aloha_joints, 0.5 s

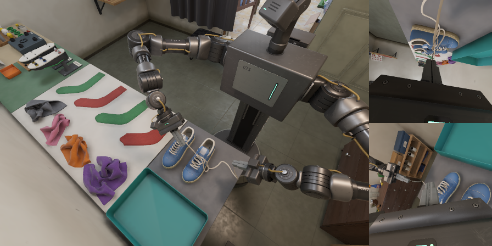R joints 106 45 -104 113 -33 16 -50, 530 -104 268, 13 74 -65, 66 -56 -50, 0. L joints 92 55 -106 129 -24 5 -103, 431 115 187, 9 -81 -58, 99 11 0, 0. Torso joints 719. Base. Camera 767 148 920, -41 -39 -83, -65 76 -4
[1.612, 0.968, -1.855, 2.254, -0.426, 0.079, -1.796, 0.00, 1.849, 0.790, -1.820, 1.967, -0.579, 0.284, -0.874, 0.00, 0.719, 0.000, 0.000, 0.000]

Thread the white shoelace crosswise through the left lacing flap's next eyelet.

[1.456, 0.753, -1.885, 2.073, -0.380, -0.336, -1.616, 0.00, 1.850, 0.791, -1.820, 1.966, -0.579, 0.286, -0.874, 0.00, 0.718, 0.000, 0.000, 0.000]
